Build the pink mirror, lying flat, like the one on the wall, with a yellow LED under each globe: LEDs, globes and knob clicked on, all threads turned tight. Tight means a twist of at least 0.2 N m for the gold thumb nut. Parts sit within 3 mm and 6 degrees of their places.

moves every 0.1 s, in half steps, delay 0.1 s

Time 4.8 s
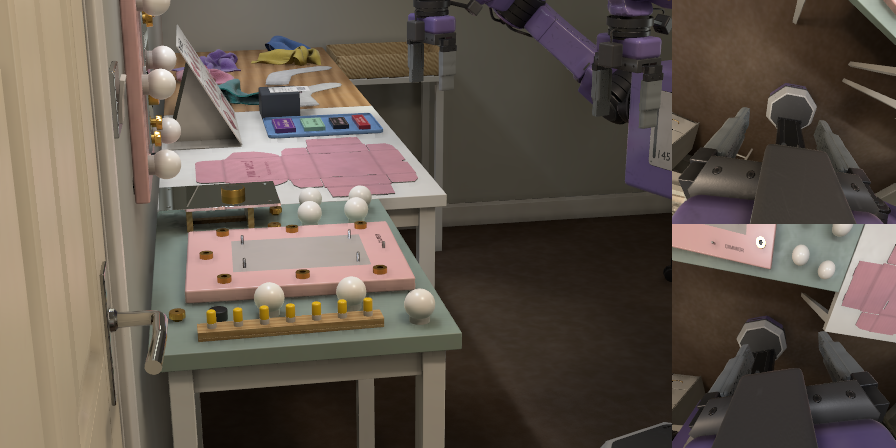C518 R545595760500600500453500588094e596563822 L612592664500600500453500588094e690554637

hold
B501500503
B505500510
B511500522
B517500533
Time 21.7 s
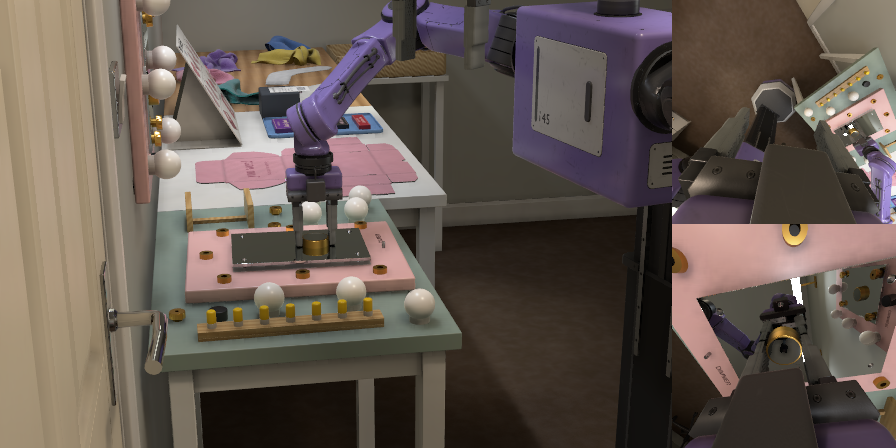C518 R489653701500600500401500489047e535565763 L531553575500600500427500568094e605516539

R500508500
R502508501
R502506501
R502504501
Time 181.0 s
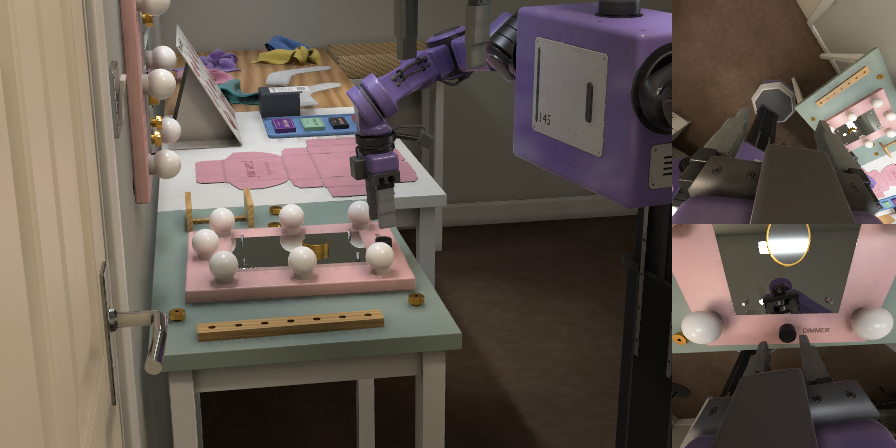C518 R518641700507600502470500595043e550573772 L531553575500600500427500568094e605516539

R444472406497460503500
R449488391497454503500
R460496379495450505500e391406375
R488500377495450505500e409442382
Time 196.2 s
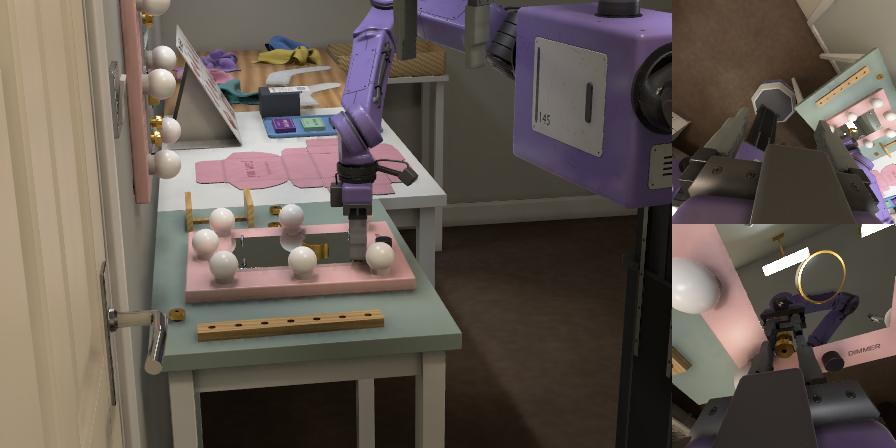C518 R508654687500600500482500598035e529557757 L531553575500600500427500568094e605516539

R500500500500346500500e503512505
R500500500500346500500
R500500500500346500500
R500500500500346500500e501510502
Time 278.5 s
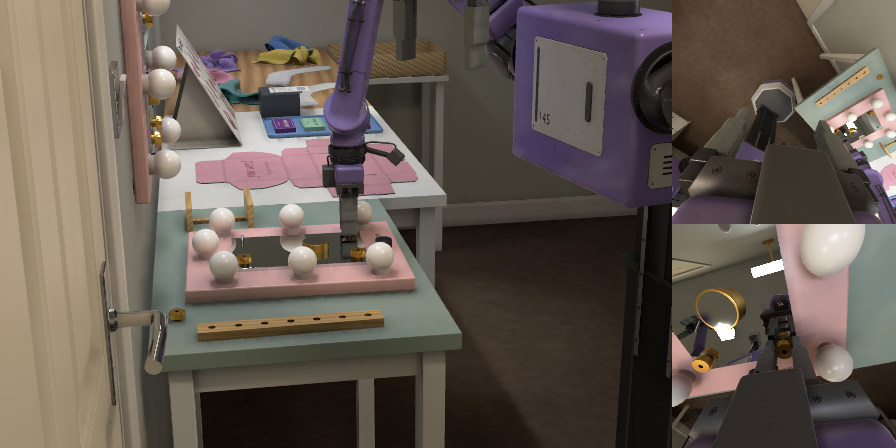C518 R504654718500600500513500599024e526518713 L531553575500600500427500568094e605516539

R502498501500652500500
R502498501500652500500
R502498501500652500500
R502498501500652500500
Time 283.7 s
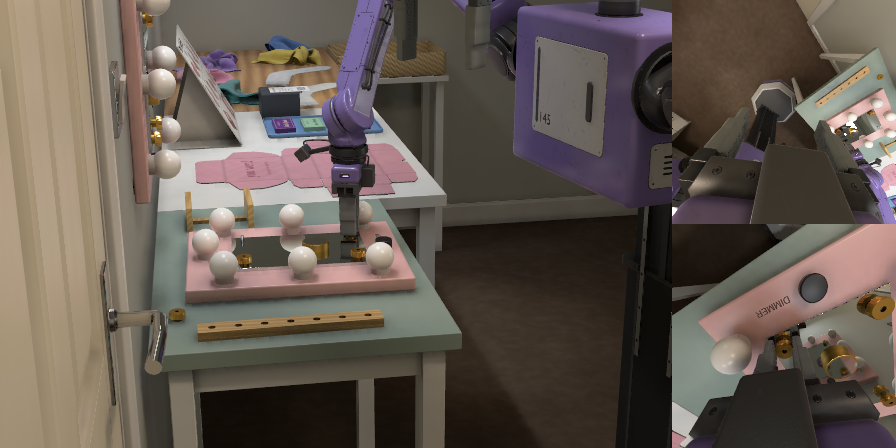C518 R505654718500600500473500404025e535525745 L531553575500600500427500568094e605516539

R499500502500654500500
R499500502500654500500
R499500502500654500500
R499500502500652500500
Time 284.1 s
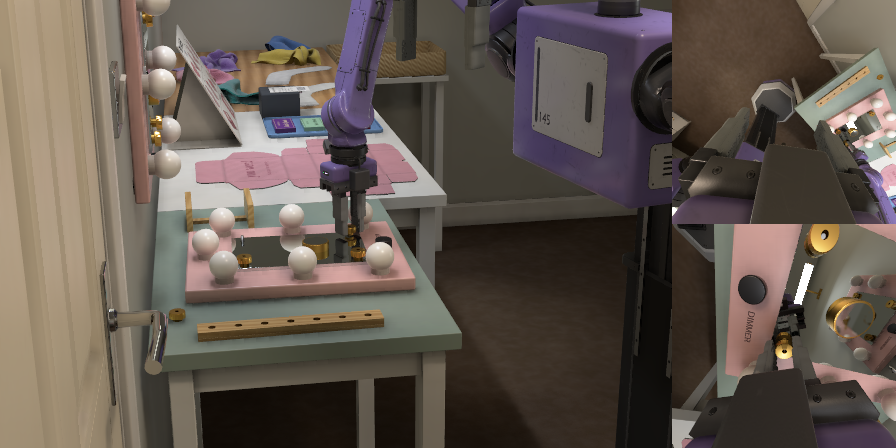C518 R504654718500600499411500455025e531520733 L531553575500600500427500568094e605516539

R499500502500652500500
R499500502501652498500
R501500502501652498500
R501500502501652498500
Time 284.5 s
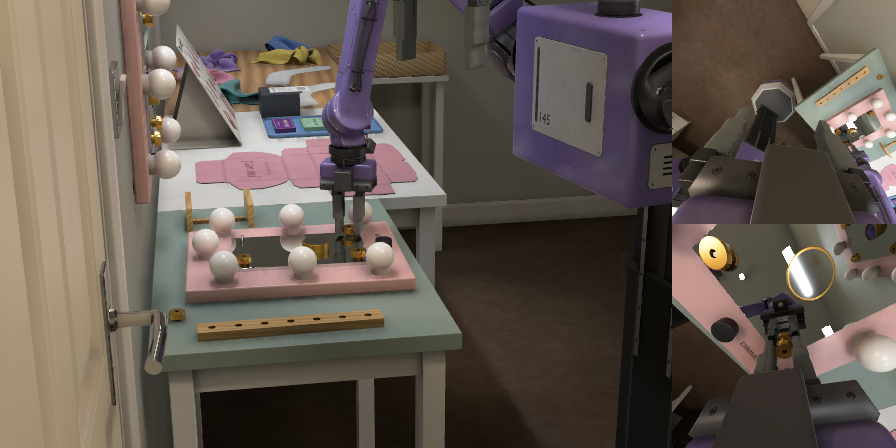C518 R504654718500600499410500545025e528518722 L531553575500600500427500568094e605516539

R501500502501652498500
R501500502501652498500
R501500502501654498500
R501500502501654498500
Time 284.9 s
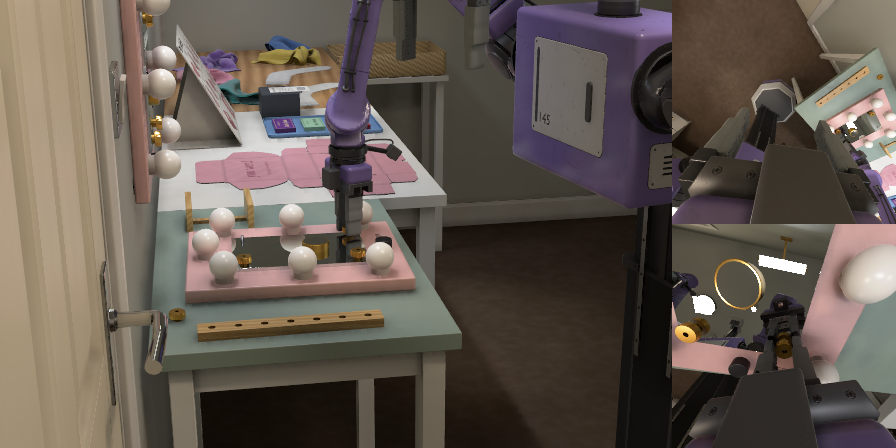C518 R504654718500600500462500593025e527518717 L531553575500600500427500568094e605516539

R501500502501652498500
R502500501500652500500
R502500501500652500500
R502500501500652500500
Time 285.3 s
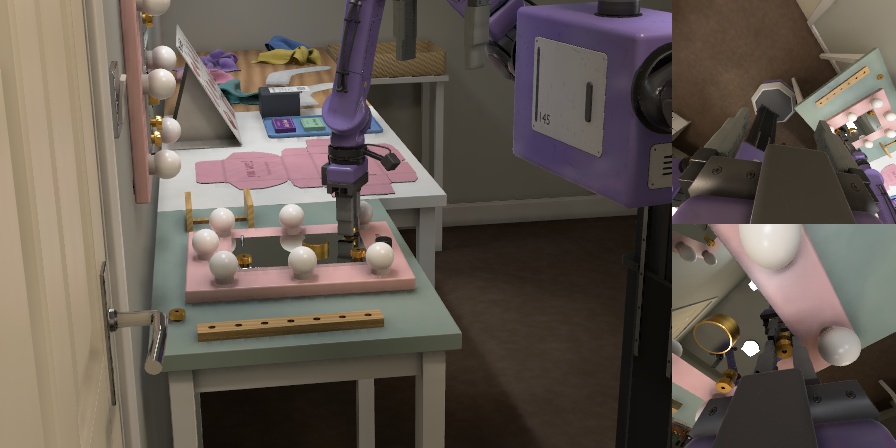C518 R504654718500600500552500585025e526518710 L531553575500600500427500568094e605516539

R502500501500652500500
R502500501500652500500
R502500501500652500500
R502500501500652500500
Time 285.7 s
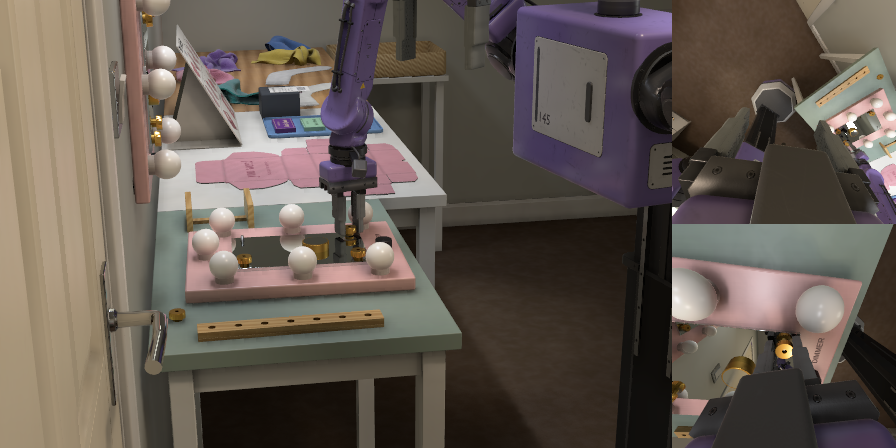C518 R504654718500600500596500529025e525518706 L531553575500600500427500568094e605516539

R502500501500652500500
R500500500500644500500
R500500500500606500500
hold
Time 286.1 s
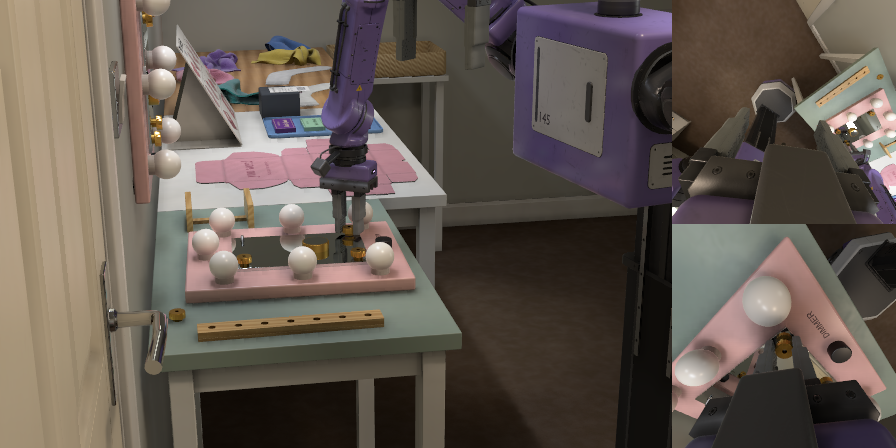C518 R504654718500600499584500445025e524520698 L531553575500600500427500568094e605516539

hold
hold
hold
hold
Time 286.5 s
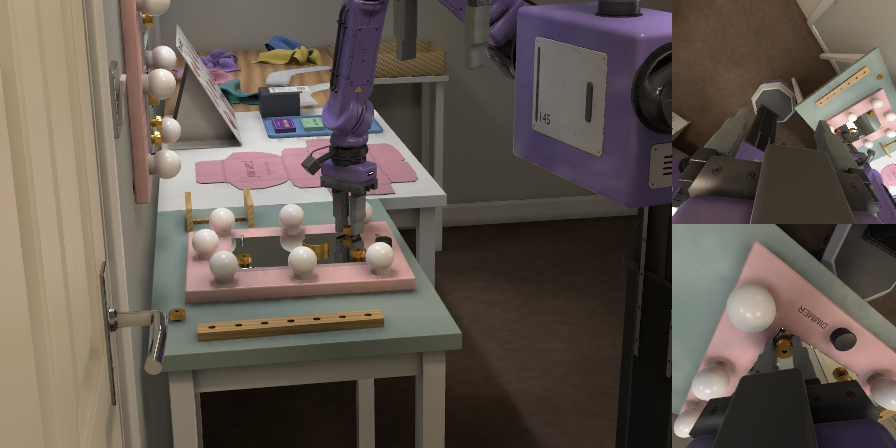C518 R504654718500600500578500437025e524520696 L531553575500600500427500568094e605516539

R500500500500454500510
R500500500500408500500
R500500500500370500500
R500500500500356500500
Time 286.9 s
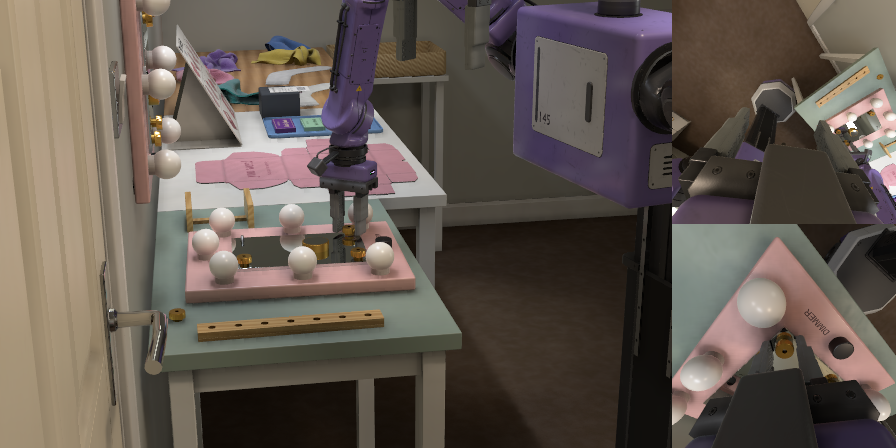C518 R504654718500600500595500469035e525519700 L531553575500600500427500568094e605516539

R500500500500350500500
R500500500500348500500
R500500500500348500500
R498500499500348500500
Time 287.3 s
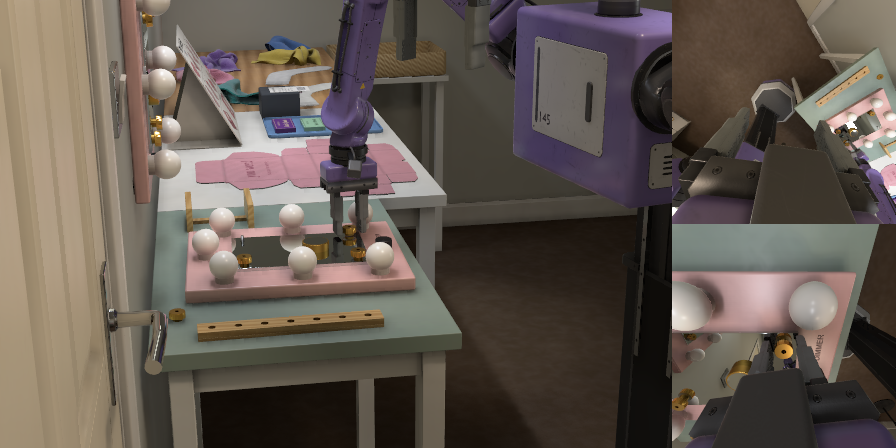C518 R504654718500600500588500548035e525518707 L531553575500600500427500568094e605516539

R500500500500348500500
R500500500500348500500
R500498500500350500500
R500500500500350500500
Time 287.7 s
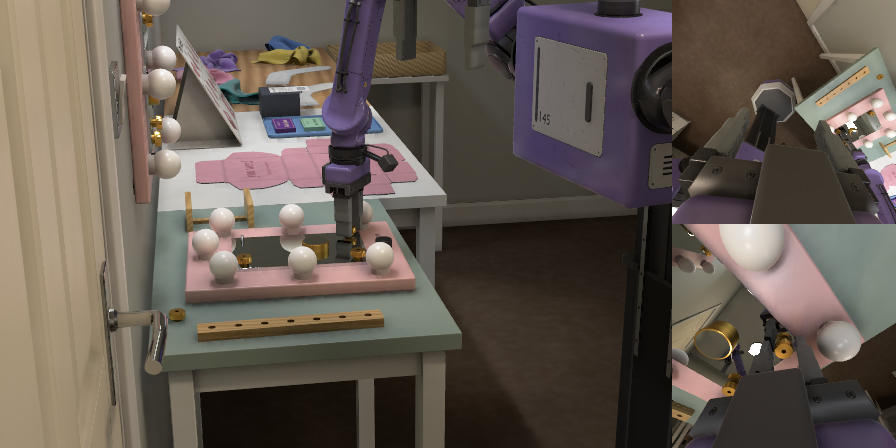C518 R504654718500600500534500594035e526518711 L531553575500600500427500568094e605516539

R500500500500350500500
R500500500500348500500
R500500500500348500500
R500500500500348500500
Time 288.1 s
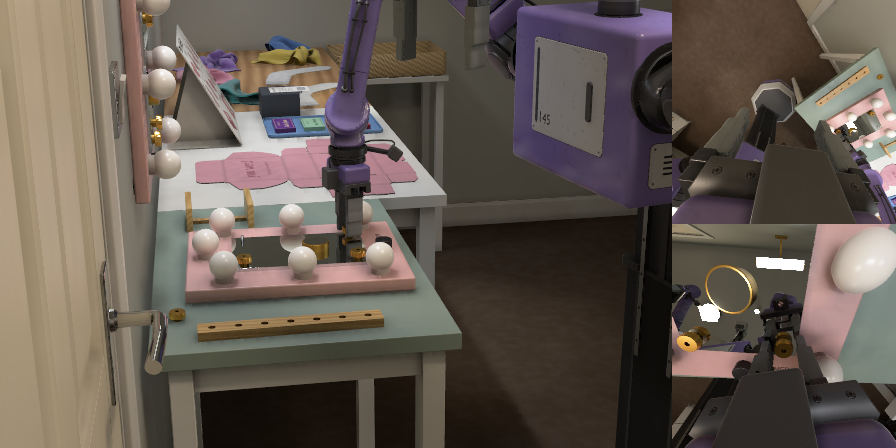C518 R504654718500600500445500583035e527518718 L531553575500600500427500568094e605516539

R500500500500348500500
R500500500499348502500
R500500500499350502500
R500500500500350500500
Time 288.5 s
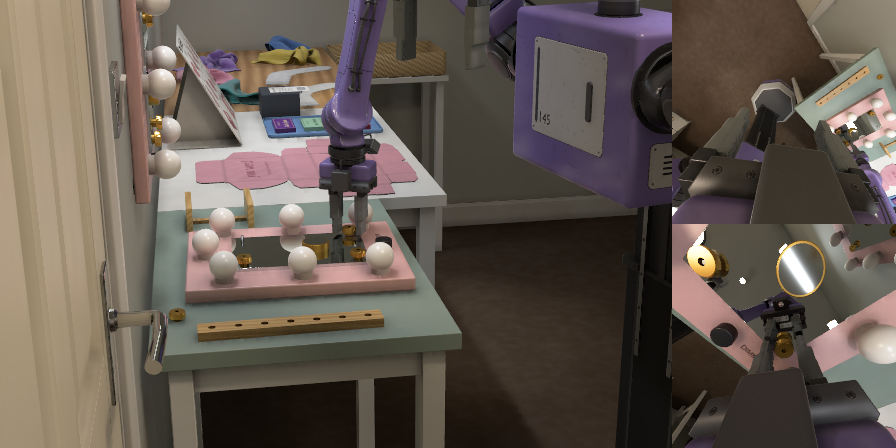C518 R504654718500600500401500516035e529519725 L531553575500600500427500568094e605516539

R500500500500350500500
R500498500500348500500
R500500500499348502500
R500500500499348502500
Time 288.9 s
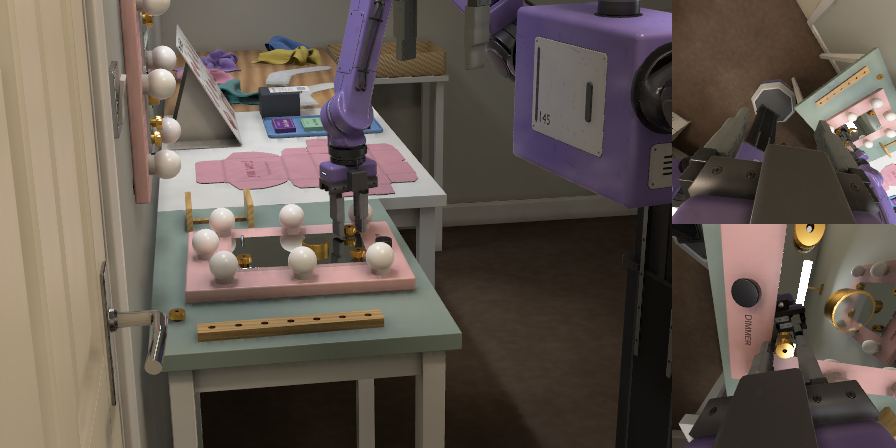C518 R504654718501600500421500438035e532521735 L531553575500600500427500568094e605516539

R500500500499350502500
R500500500500350500500
R500500500500348500500
R500500500500348500500e530540566
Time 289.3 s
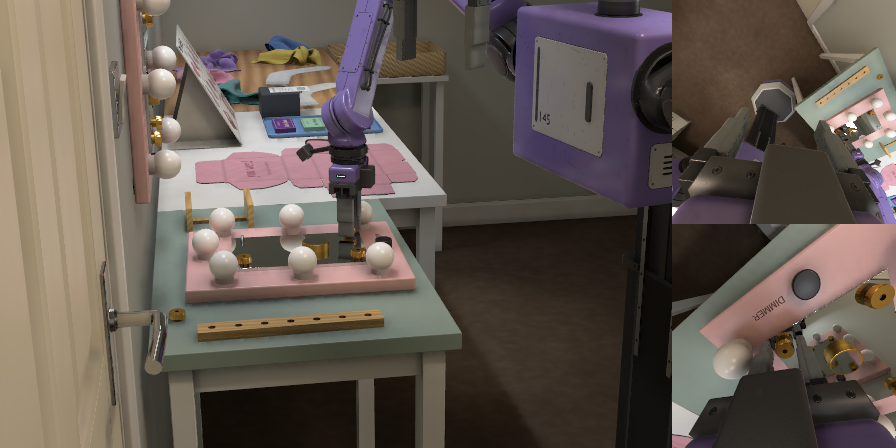C518 R504654718500600500492500400035e536526746 L531553575500600500427500568094e605516539

R500500500499348502500
R500500500499364502500
R500500500499440502500e511516522
R500500500500530500465
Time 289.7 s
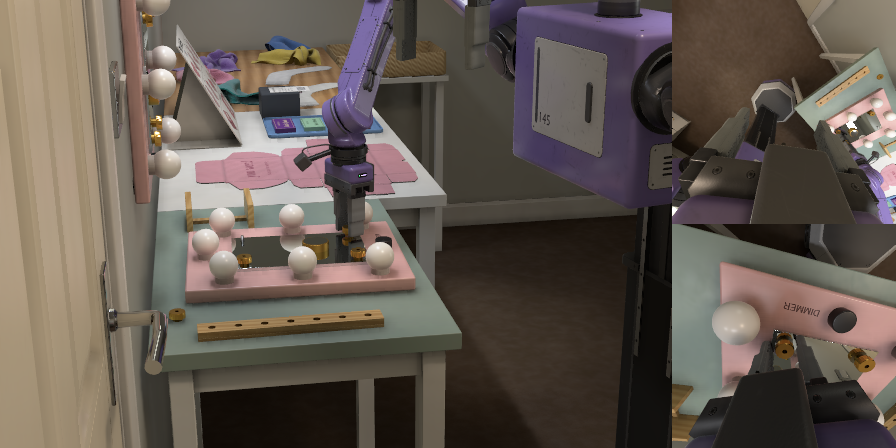C518 R504654718500600499557500418035e539531753 L531553575500600500427500568094e605516539

R500500500500602500500e484478469
R500500500501636498500
R498500499501648498500
R498500499501652498500
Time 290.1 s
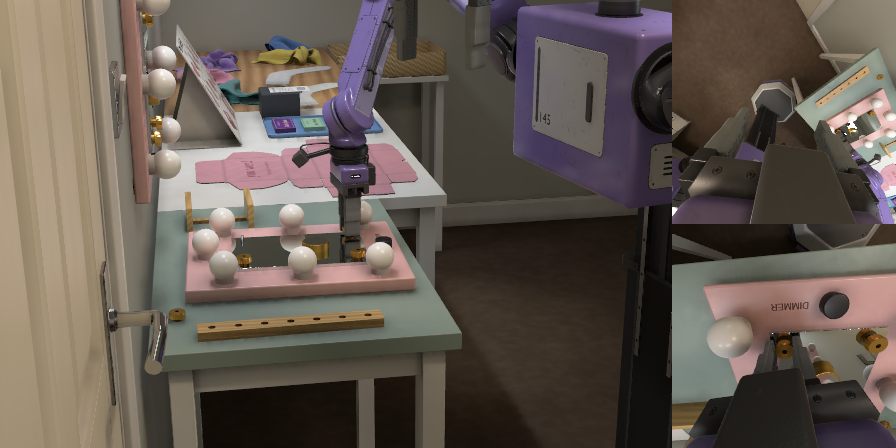C518 R505654718500600499513499401025e538529750 L531553575500600500427500568094e605516539

R498500501502652501500e472462426
R499500502502652501500
R499500502502652501500
R499500502502652499500
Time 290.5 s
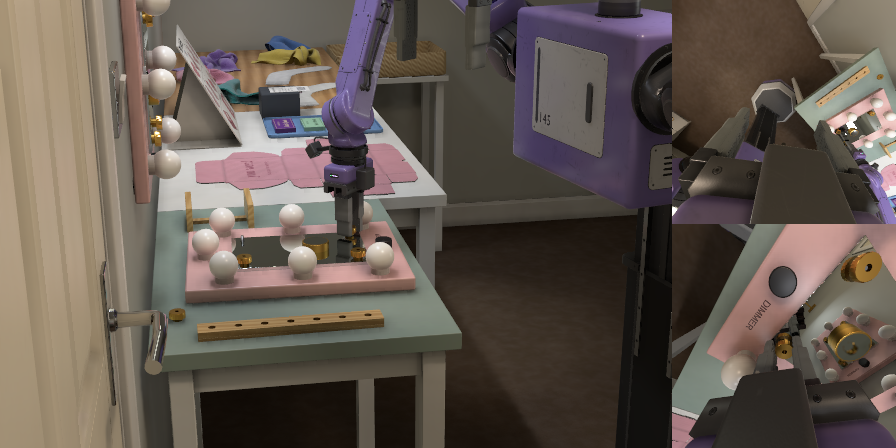C518 R505654718500600499437499423025e534523740 L531553575500600500427500568094e605517539

R499500502501654498500
R499500502501654498500
R499500504502652499500
R501500504502652499500
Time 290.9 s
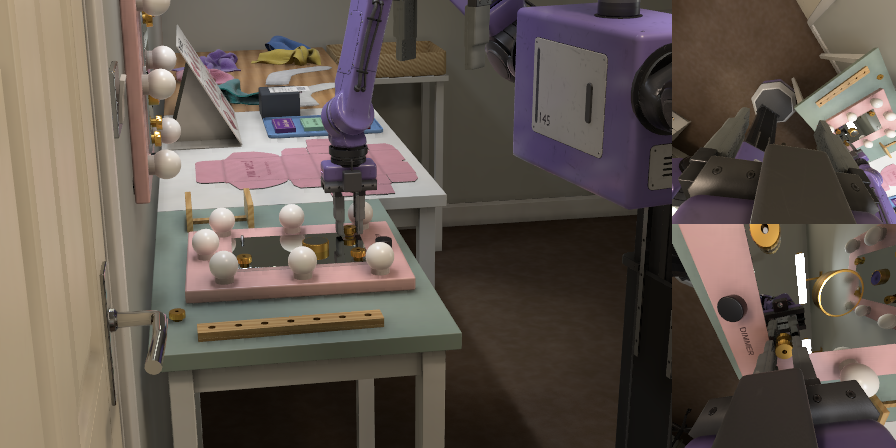C518 R504654718500600499400500505025e529519726 L531553575500600500427500568094e605517539

R501500504502652499500
R501500502501654498500
R501500502501652498500
R501500502500652500500
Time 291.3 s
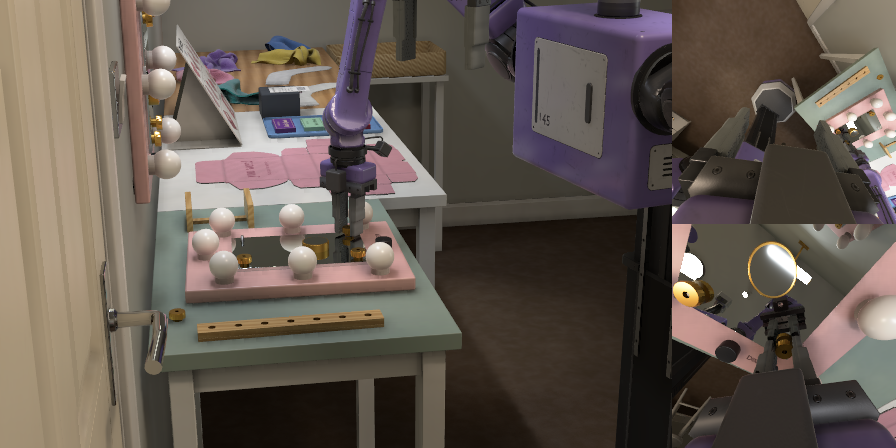C518 R504654718500600500428500570025e528518721 L531553575500600500427500568094e605517539

R503500503500652500500
R503500503500654500500
R503500503500654500500
R504500501500652500500
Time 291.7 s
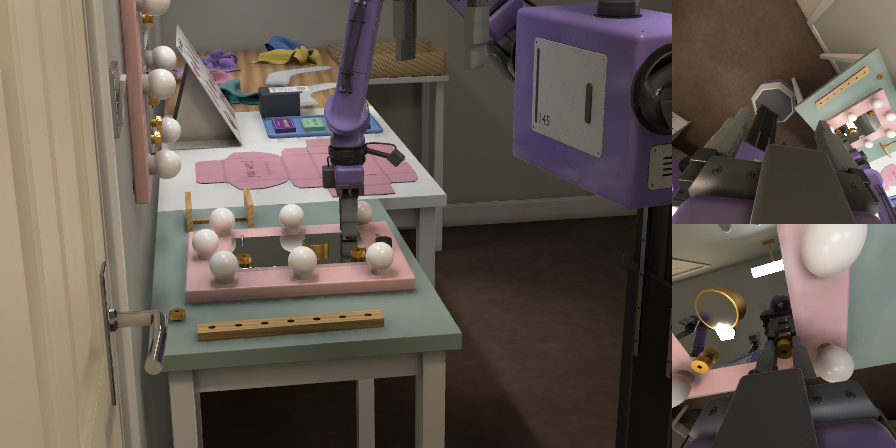C518 R504654718500600500513500599025e527518714 L531553575500600500427500568094e605517539

R504500501500652500500
R504500501500652500500
R504500501500652500500
R502500501500652500500
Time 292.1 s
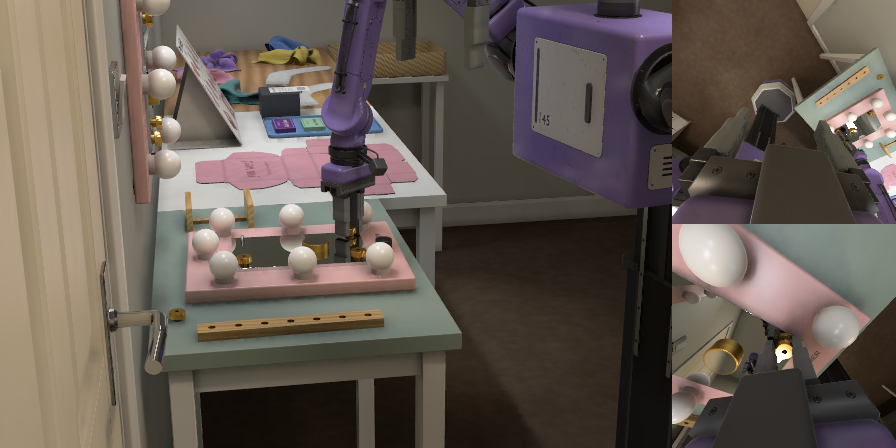C518 R504654718500600500582500558025e526518708 L531553575500600500427500568094e605517539

R502500501500652500500
R502500501500654500500
R502500501500654500500
R502498501500646500500
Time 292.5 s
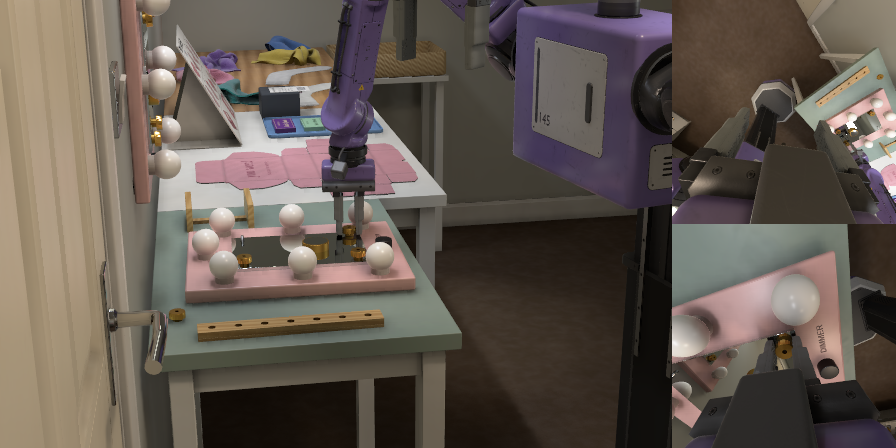C518 R504654718500600500598500478025e525519701 L531553575500600500427500568094e605517539

R500498500500606500500
hold
R500498500500524500500
hold
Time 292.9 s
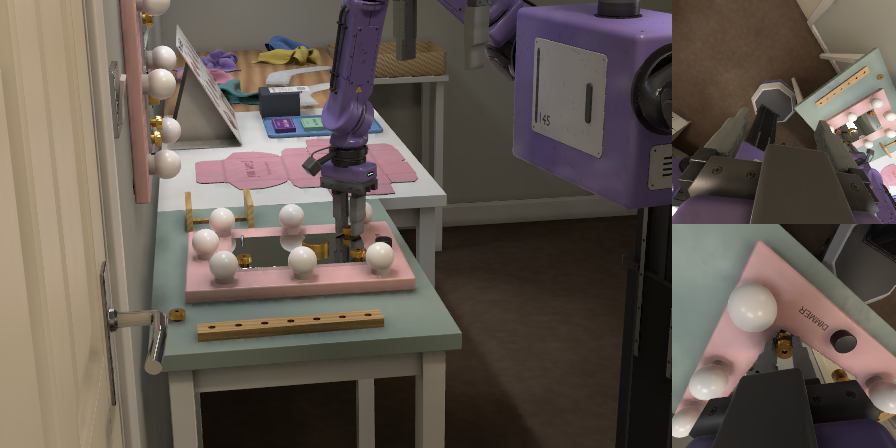C518 R504654718500600500578500437025e524520697 L531553575500600500427500568094e605517539

hold
hold
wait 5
R500496500500454500510
R500496500500408500500
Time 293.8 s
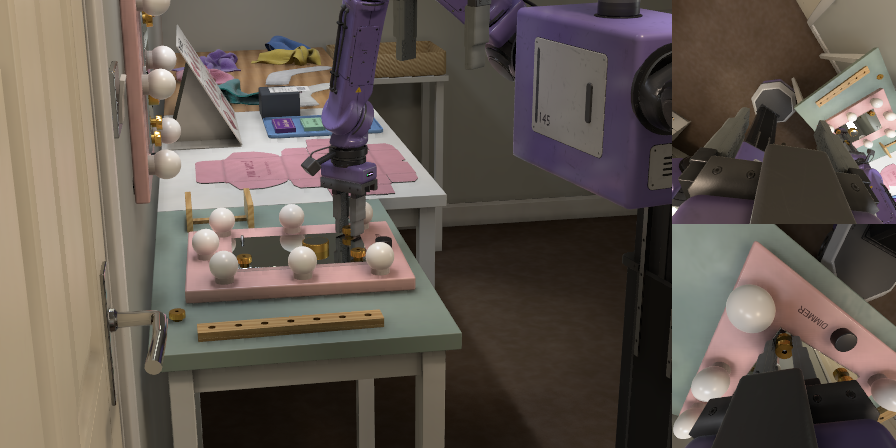C518 R504654718500600500577500437025e524520697 L531553575500600500427500568094e605517539

R500498500500370500500
R500500500500354500500
R500500500500350500500
R500500500500348500500
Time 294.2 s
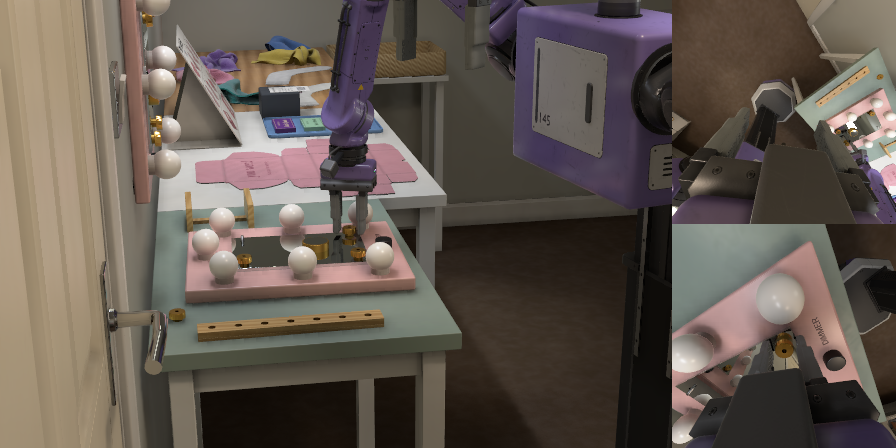C518 R504654718500600500600500498035e525519704 L531553575500600500427500568094e605517539

R500500500500348500500
R500500500500348500500
R500500500500350500500
R500500500500350500500
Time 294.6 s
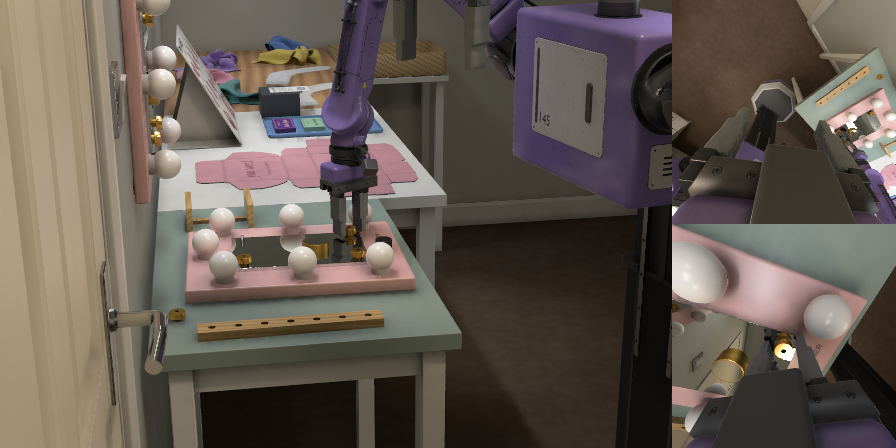C518 R504654718500600500576500565035e526518709 L531553575500600500427500568094e605517539

R500500500500350500500
R500500500500348500500
R500500500500348500500
R500500500500348500500
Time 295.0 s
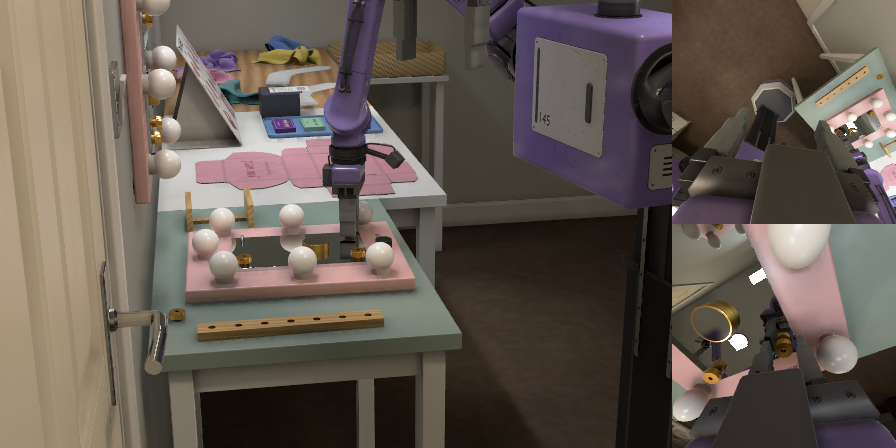C518 R504654718500600500504500600035e527518714 L531553575500600500427500568094e605517539

R500500500500348500500
R500500500500348500500
R500500500502348501500
R500500500502350501500
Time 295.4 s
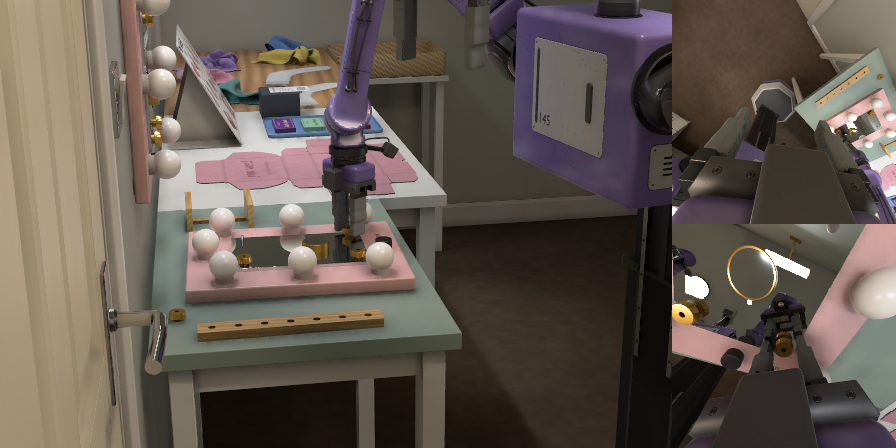C518 R504654718500600499429501570035e528518720 L531553575500600500427500568094e605517539

R500500500500350500500
R500498500500350500500
R500500500500348500500
R500500500499348502500
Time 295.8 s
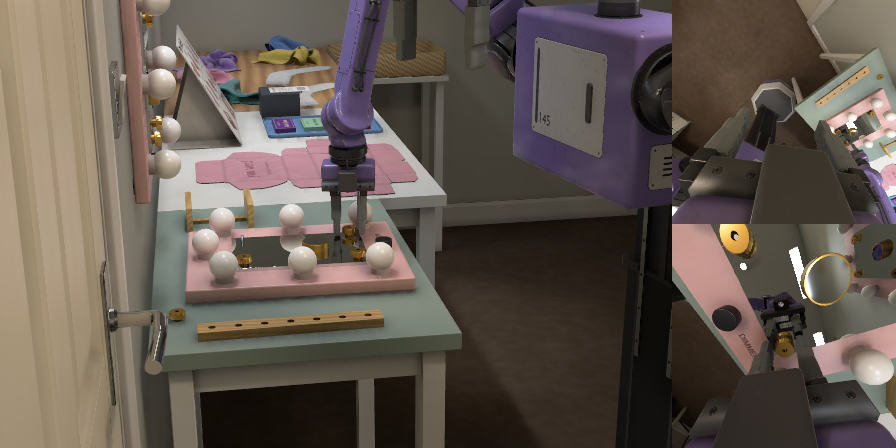C518 R504654718500600500401500485035e530520730 L531553575500600500427500568094e605517539

R500500500499348502500
R500500500500350500500
R500500500500350500500
R498500499500350500500
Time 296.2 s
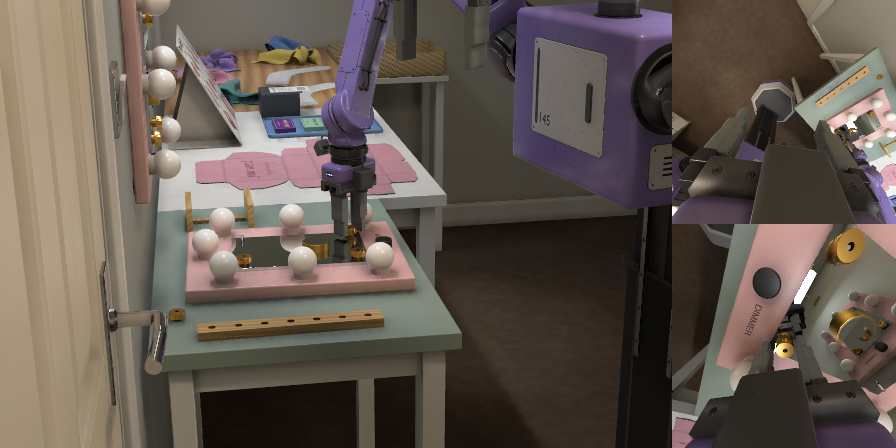C518 R505654718500600500444500417035e534524741 L531553575500600500427500568094e605517539

R500500500499348502500
R500500500499348502500
R500500500500348500500e526538557
R500500500500362500500
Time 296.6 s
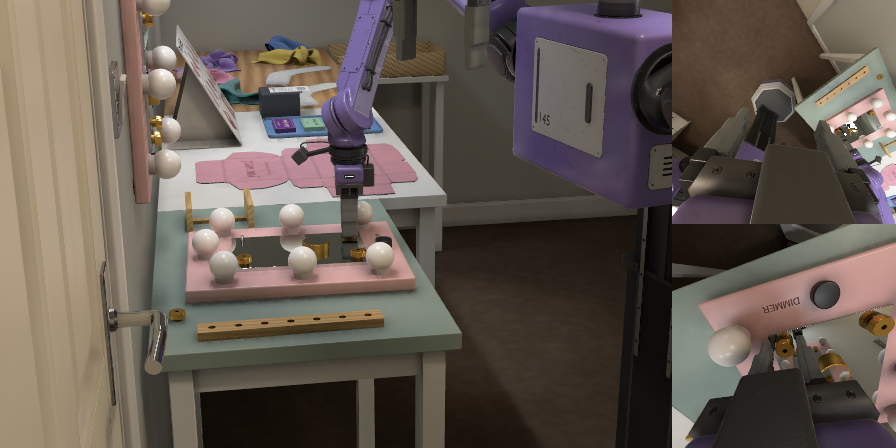C518 R504654718500600500512500401035e537528749 L531553575500600500427500568094e605517539

R500500500500440500500
R500500500500528500465e496494493
R500500500500600500500
R500500500500634500500e477468454
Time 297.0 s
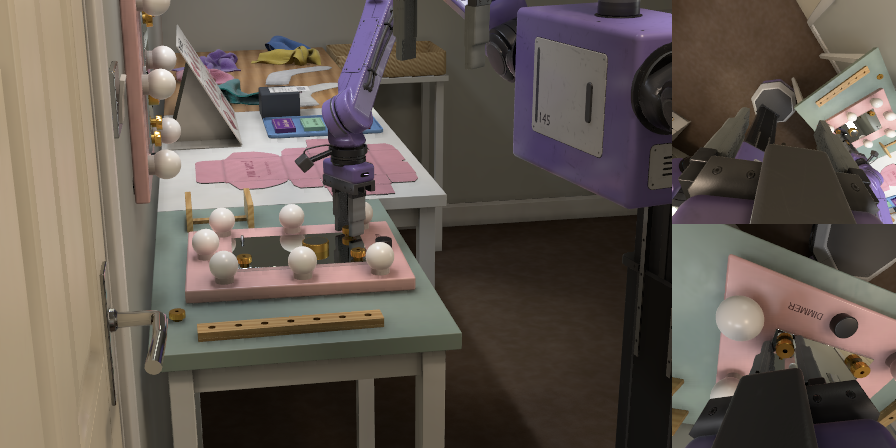C518 R505654718500600500555500417025e540531754 L531553575500600500427500568094e605516539

R500500500500646500500
R499500502500648500500
R499500502501650498500e473464431
R499500502501650498500
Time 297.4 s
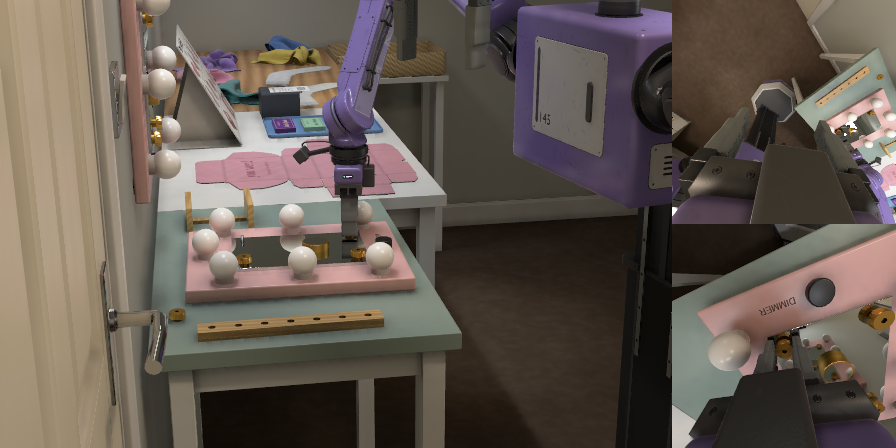C518 R505654718500600499475499403024e535525743 L531553575500600500427500568094e605516539

R499500502501650498500
R499500502502650501500
R499500504502650499500
R499500504502650499500
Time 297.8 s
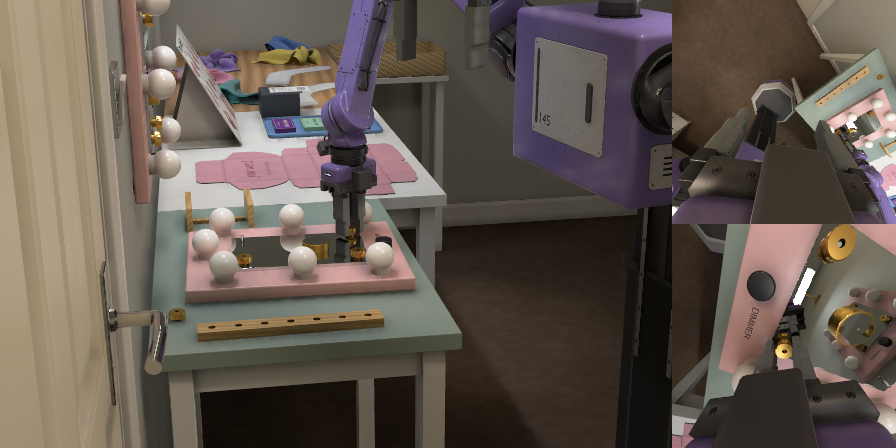C518 R504654718500600499412499452024e531520731 L531553575500600500427500568094e605517539

R499500504502650499500
R501498504502650499500
R501498504502650499500
R501498504502650499500
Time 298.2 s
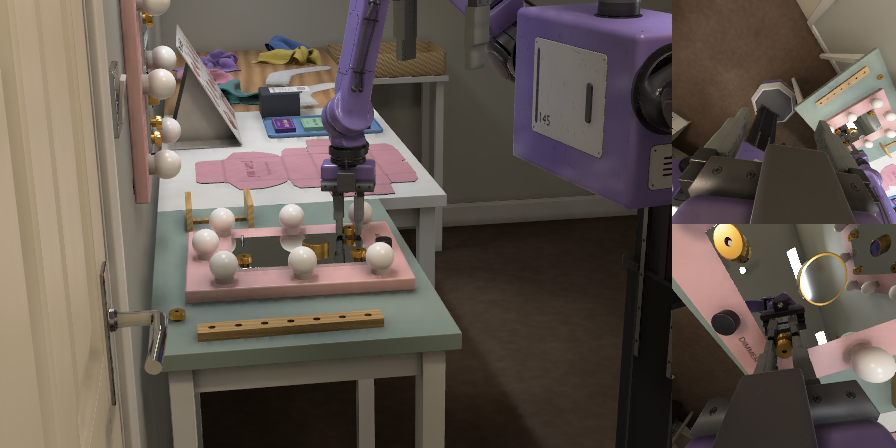C518 R504654718500600499402500521024e529519724 L531553575500600500427500568094e605517539

R501498504501650498500
R503498503500650500500
R503498503500650500500
R503498503500650500500
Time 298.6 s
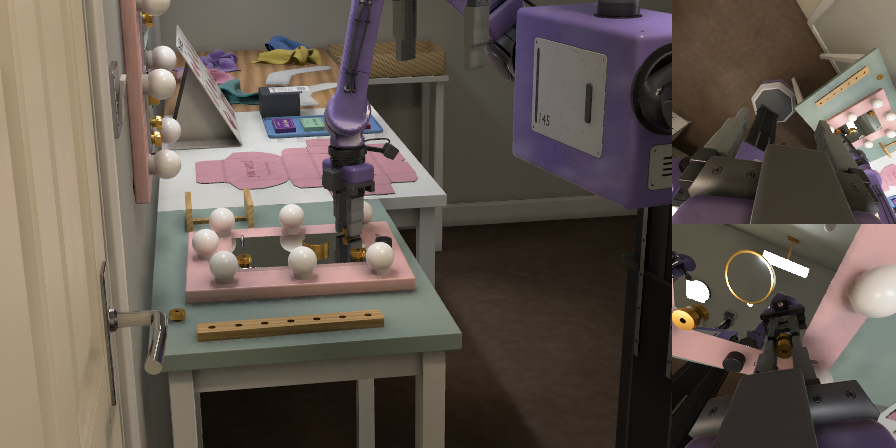C518 R504654718500600500457500590024e527518717 L531553575500600500427500568094e605517539

R503498503501650498500
R503498503501650498500
R504498501501650498500
R504498501500650500500
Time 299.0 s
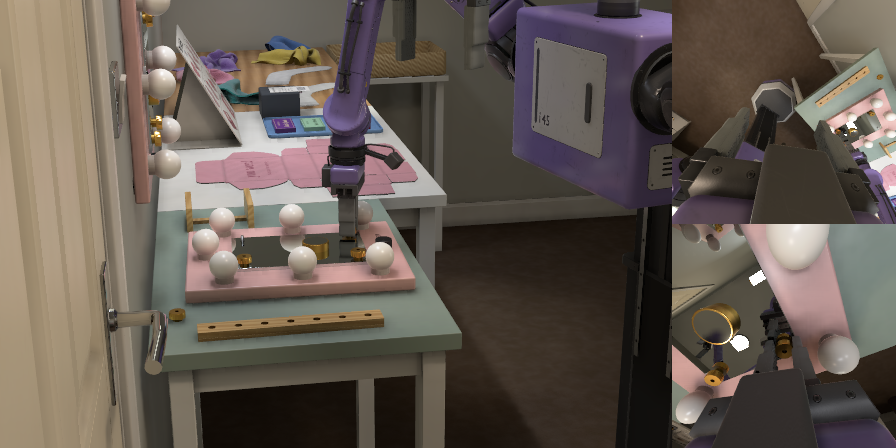C518 R504654718500600500526500596024e526518713 L531553575500600500427500568094e605517539

R504498501500650500500
R502498501500652500500
R501498502500654500500
R501500502500654500500
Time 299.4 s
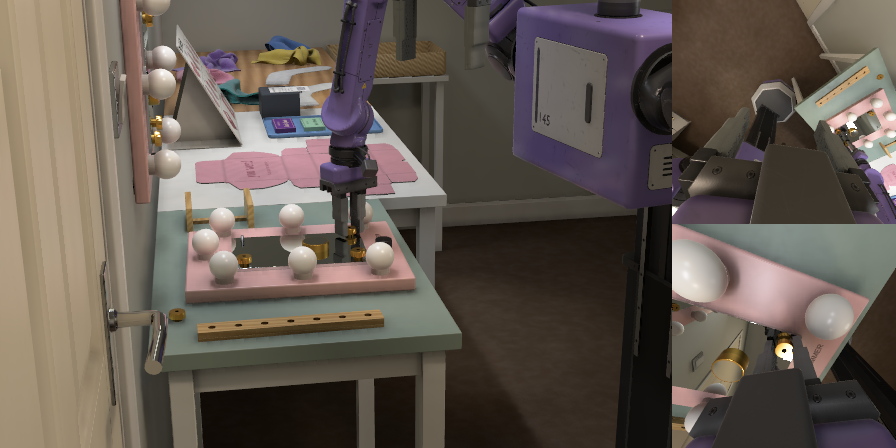C518 R504654718500600500588500548026e526518707 L531553575500600500427500568094e605517539

R502500501500652500500
R502500501500644500500
R500500500500606500500
R500500500500562500500
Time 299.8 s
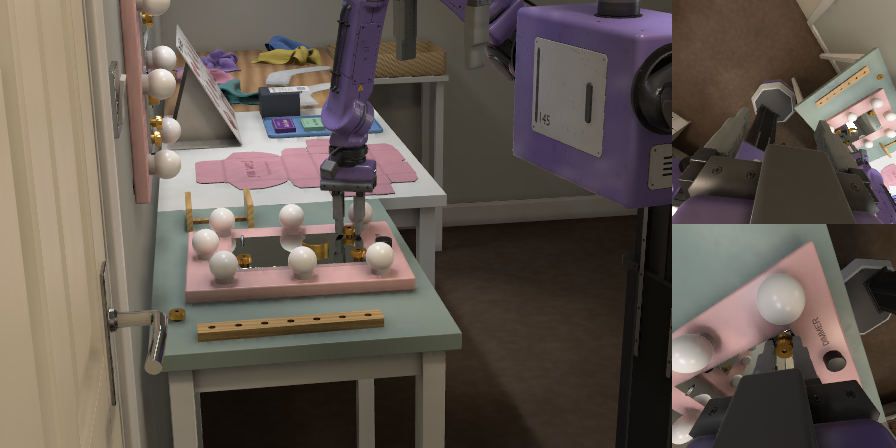C518 R504654718500600500595500469025e525520700 L531553575500600500427500568094e605517539

hold
hold
hold
hold
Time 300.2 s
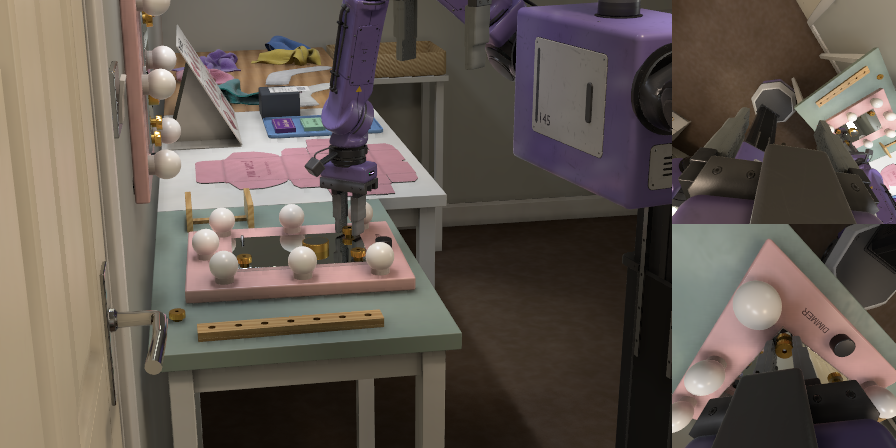C518 R504654718500600500584500445025e524520697 L531553575500600500427500568094e605517539

R500500500500518500500
R500500500500532500500
R500500500500532500500
hold
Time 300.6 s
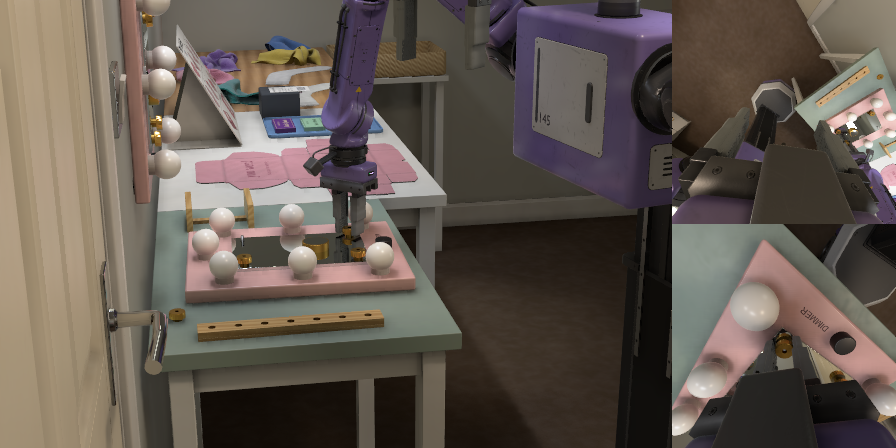C518 R504654718500600500580500440025e524520697 L531553575500600500427500568094e605517539

hold
hold
hold
hold
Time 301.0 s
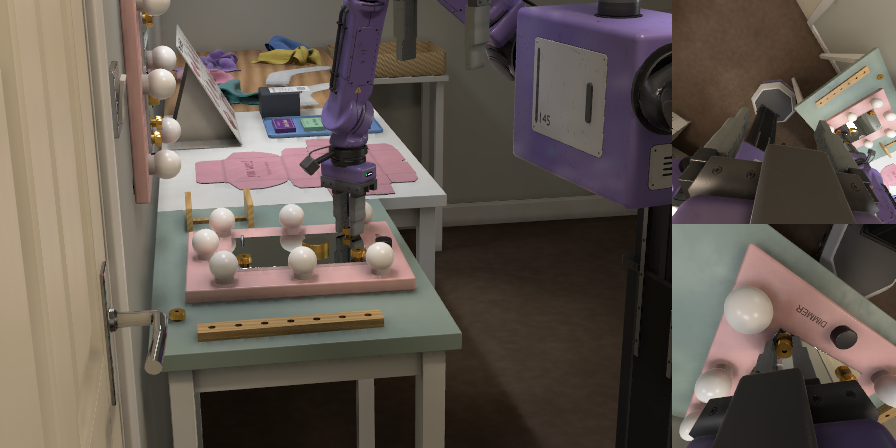C518 R504654718500600500574500433025e524521696 L531553575500600500427500568094e605517539

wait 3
R500502500
hold
hold
R500502500500454500510
R499502502500408500500
R499502502500368500500
R500500500500352500500
